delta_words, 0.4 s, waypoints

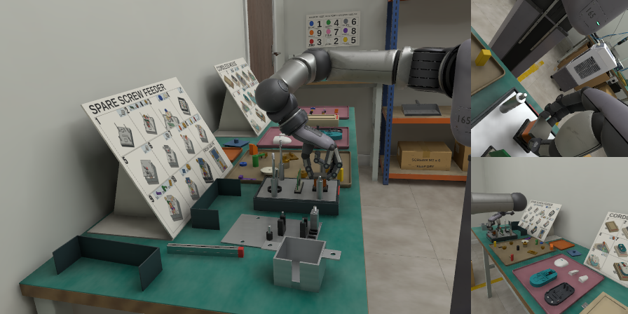R 167 300 789, 1 100 0, 96 -1 -26, 23, tips 12 20 105, 19 56 105, 5 56 105, -9 36 47. Base. Camera 369, -2 30 95, 100 6 0

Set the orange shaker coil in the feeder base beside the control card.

R down 3 close 15t502513497i499494498m500493498r500500500 B500500500
